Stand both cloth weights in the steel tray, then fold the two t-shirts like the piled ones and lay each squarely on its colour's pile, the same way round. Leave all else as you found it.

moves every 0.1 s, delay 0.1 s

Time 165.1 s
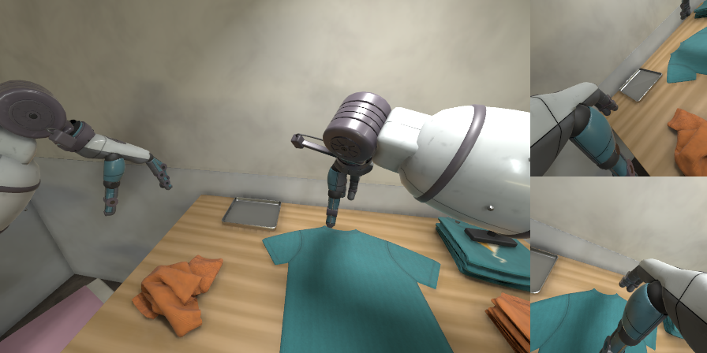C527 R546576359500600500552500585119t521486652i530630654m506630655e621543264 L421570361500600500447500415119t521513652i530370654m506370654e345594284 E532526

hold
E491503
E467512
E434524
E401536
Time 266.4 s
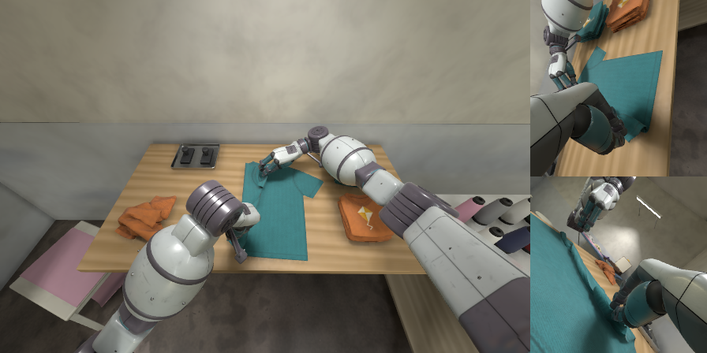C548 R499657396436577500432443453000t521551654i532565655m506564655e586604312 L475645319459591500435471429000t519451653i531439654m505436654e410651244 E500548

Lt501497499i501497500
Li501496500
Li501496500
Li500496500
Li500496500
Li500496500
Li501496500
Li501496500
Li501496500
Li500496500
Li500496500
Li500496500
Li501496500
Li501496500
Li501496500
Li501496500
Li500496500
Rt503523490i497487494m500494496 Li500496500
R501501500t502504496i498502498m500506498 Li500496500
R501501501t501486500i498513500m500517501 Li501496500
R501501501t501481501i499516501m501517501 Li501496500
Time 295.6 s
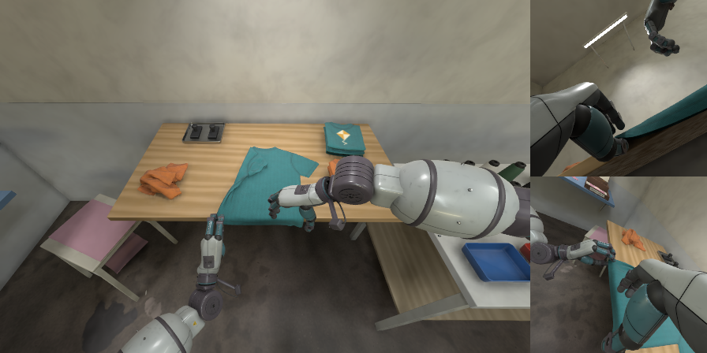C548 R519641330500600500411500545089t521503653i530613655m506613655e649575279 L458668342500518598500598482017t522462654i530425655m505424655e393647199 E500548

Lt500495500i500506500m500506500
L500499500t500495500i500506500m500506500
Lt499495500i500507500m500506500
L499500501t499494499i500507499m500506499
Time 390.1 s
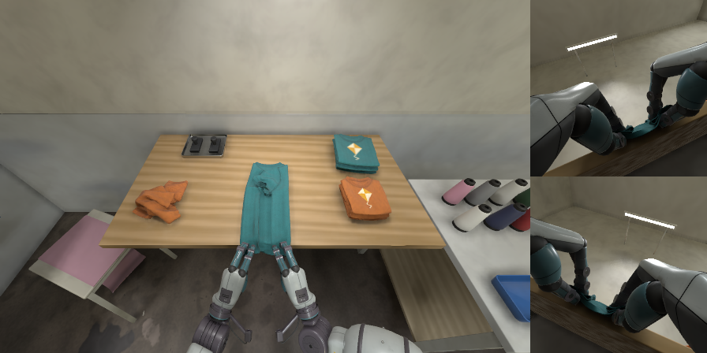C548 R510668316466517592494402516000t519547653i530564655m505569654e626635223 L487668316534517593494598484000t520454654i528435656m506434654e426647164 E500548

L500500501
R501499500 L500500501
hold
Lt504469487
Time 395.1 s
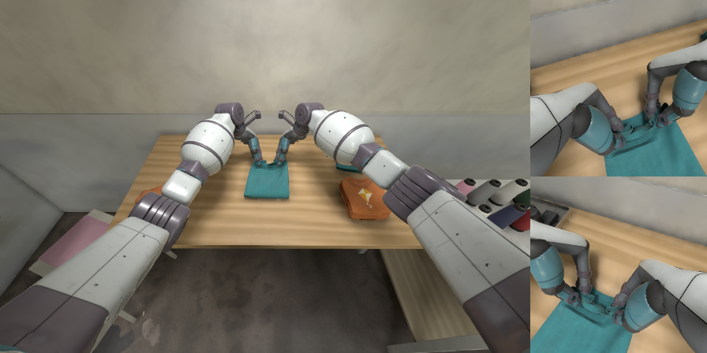C548 R513660414467579449494552585000t519547653i530563655m505567654e586595317 L491660414534579449494448415000t519454654i528436655m506435653e436612311 E500548

L500500500
hold
hold
hold
L501500500
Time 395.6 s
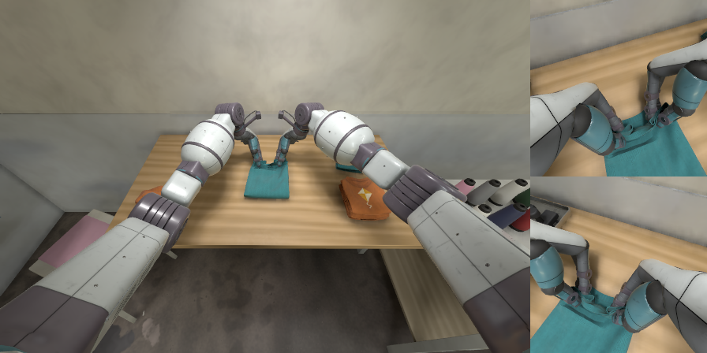C548 R514660414467579449494552585000t519547653i530563655m505567654e586595317 L491660414534580450494448415000t519454654i528436655m506435653e435612310 E500548

hold
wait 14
R500500501i498479491 Lt505469488
R500499501t505520493i499488495m501497498 L500500501t504478491i501514494m500501498
R500499501t503503498i499504499m501505500 L500499501t503495497i501496500m500492500
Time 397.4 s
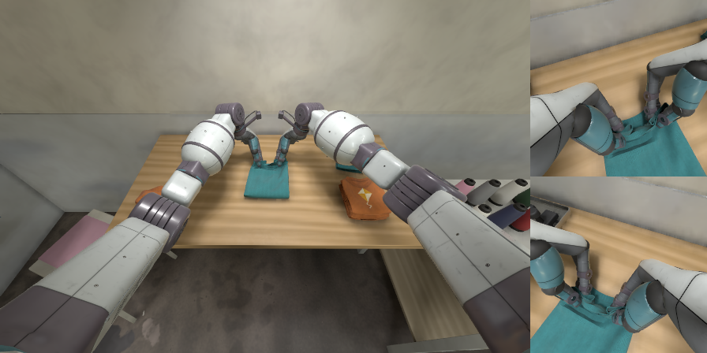C548 R514660414467579449494552585000t519546653i531562655m505567654e586595317 L491660414534580450494448415000t519454654i528436655m506435653e436612311 E500548

R500499502t502492500i499516501m500511501 L500499501t502508499i501487499m500487501
Rt503490500i499517500m500511501 L500499501t502511500i500485499m500487501
R500499501t502488501i500516499m500509501 L500499502t501512501i500486499
R500499501t501495500i500506499m500503500 L500499502t500505501i500494500m500497501
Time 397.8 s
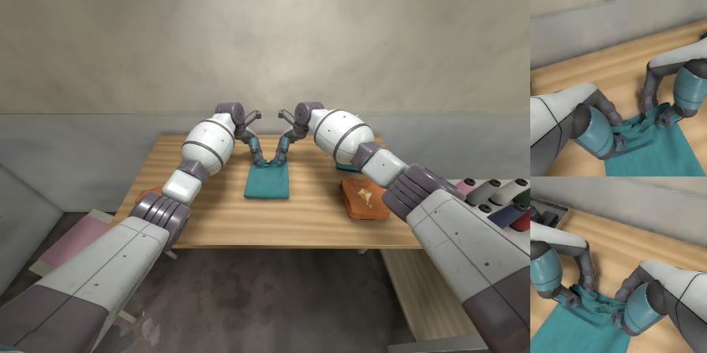C548 R514659415467579449494552585018t521539653i530577655m506578655e586594317 L491659415534579449494448415019t522461653i530423654m506421654e436611311 E500548

R500498502t500499500i500501500 L500499501i500499500
Rt500501500 L500499501t500499500i500502500m500501500
R500499501m500499500 L500499501m500501500
Ri500499500
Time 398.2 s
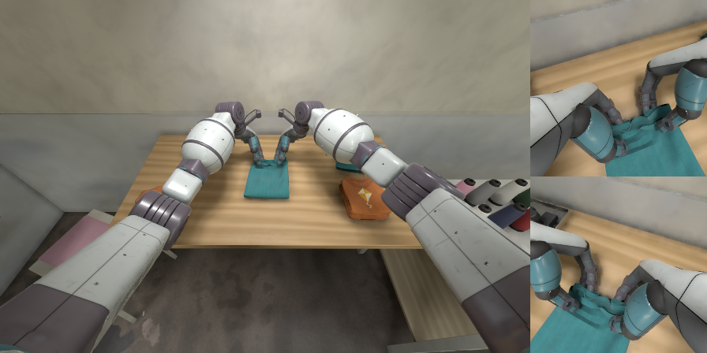C548 R514659416467579449494552585023t522536653i530580655m506580655e585594318 L491659415534580449494448415023t521464653i530420654m506420654e436611312 E500548

hold
hold
R500500506 L500500506
R500500512 L500500512
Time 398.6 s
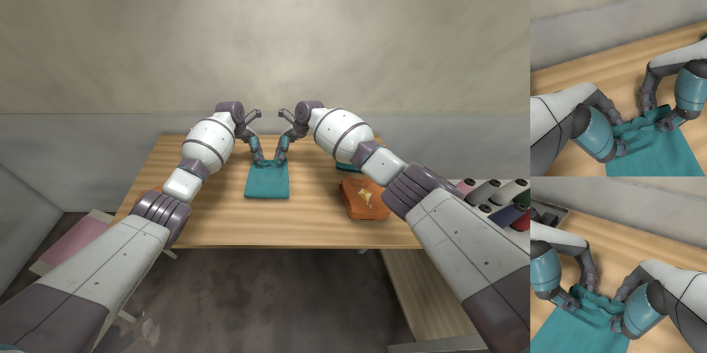C548 R514659417467579449494552585022t522536653i530579655m506579655e584594319 L491659416534579449494448415023t522464653i530421654m506421655e437610312 E500548

R499499519 L500499518
R500499521 L499498522
R502492519 L498492520
R506485515 L496486515
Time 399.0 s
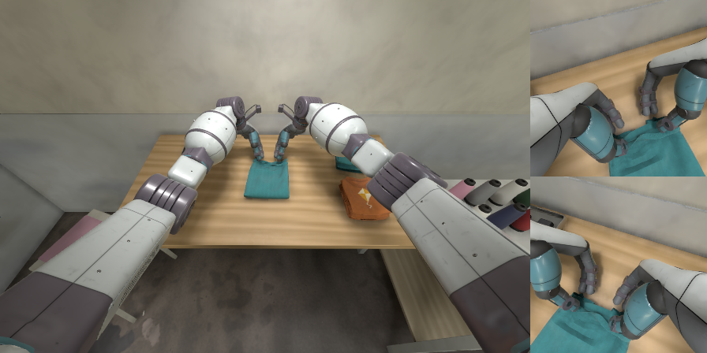C548 R514657424467579449493552585022t522536653i530579655m506579655e575588323 L491657424534579449494448415023t522464653i530421654m506421655e442600319 E500548

R509481510 L493482509
R508480506 L491479506
R508482503504499498500e518493499 L489480503505503502500
R506483500509497496500 L489481501509507503500
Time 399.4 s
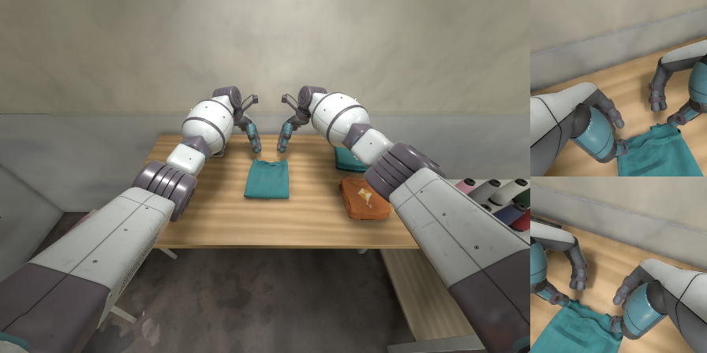C548 R517649428468581451494550586022t522536653i530579655m506579655e577584325 L487649428532581451493450413023t522464653i530421654m506421655e440596321 E500548

R506484497511496494500 L488483498511509504500
R504484496511496494500 L488481497513509504500
R504485495512496494500 L486483496513509504500
R504487493511496494500 L484485495512509504500
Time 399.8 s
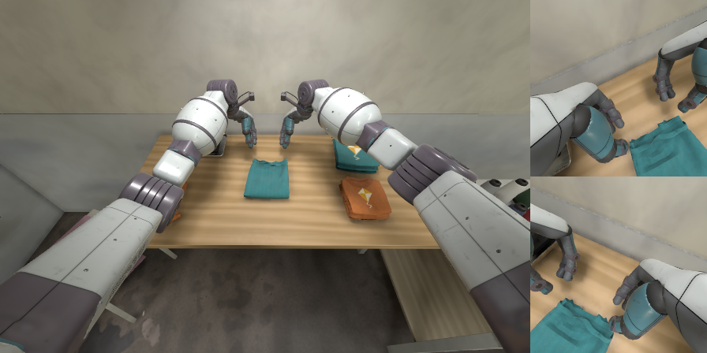C548 R520643427479591464492535593022t522536653i530579655m506579655e590584321 L481641427520591464484466407023t522464653i530421654m506421655e430603316 E500548

R504487493511496494500 L483485495512509504500
R503488492511495494500 L483485494512509504500
R503491490511495495500 L482486492511509504500
R502491489511496495500 L482488491511509504500
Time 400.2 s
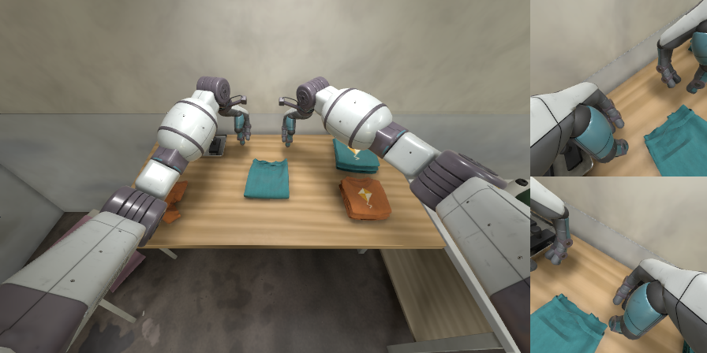C548 R522638424489597480488519598022t522536653i530579655m506579655e600585316 L473635425510597479473482405023t522464653i530421654m506421655e420608310 E500548

R502492487510497495500 L482489490511508504500
R501494486509497495500 L482490488510507503500e472507484
R501496487508497495500 L483491489508507503500
R500496489507497496500 L485494490507506503500
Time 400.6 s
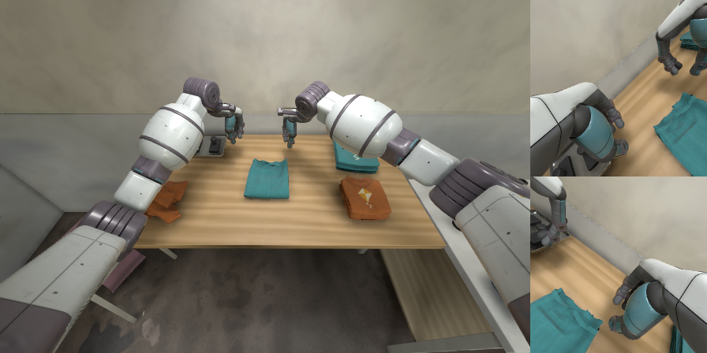C548 R523635420496600493485507599022t522536653i530579655m506579655e607585313 L466631421503600493464494407023t522464653i530421654m506421655e411611305 E500548

R500499491505498498500 L489497492505504502500
R500500493503498499500 L492498494503503501500
R500500496501499499500 L496498498502502500500
R500500499
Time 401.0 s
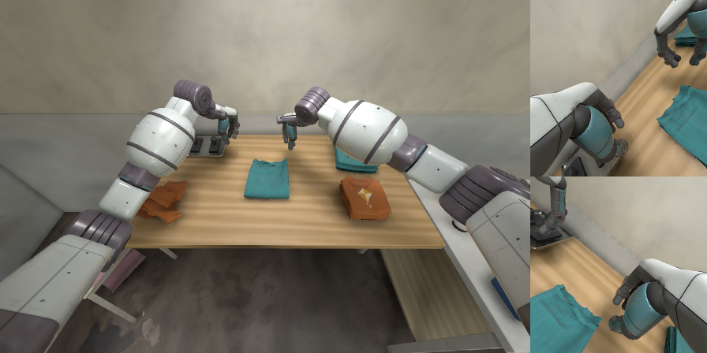C548 R523634416500600500482500598022t522536653i530579655m506579655e611586310 L461629418500600500458500409023t522464653i530421654m506421655e403613300 E500548

L500501500
hold
R500500500t500498500i500502500m500502500e501497501 L499500499t500502500i500498500m500498500
R496501496500503500500t500495500i500505500m500505500e500499501 L496498496501500500500t500506500i500494500m500494500
